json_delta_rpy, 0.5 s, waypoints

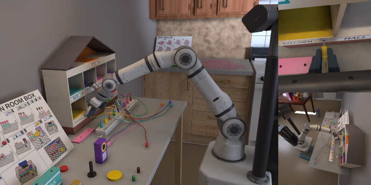R 734 206 68, 56 6 -82, 10 -99 0, 11. Base. Camera -14 1152 562, 42 -86 -31, -90 -43 -3

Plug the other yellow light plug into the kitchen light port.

{"arm": {"position": {"x": 21.8, "y": 1.9, "z": 0.4}, "rotation": {"roll": 0.0, "pitch": -0.1, "yaw": 0.0}, "grip": 0.00}, "base": {"forward": 0.2, "left": 0.0, "turn_left": 0.0}}
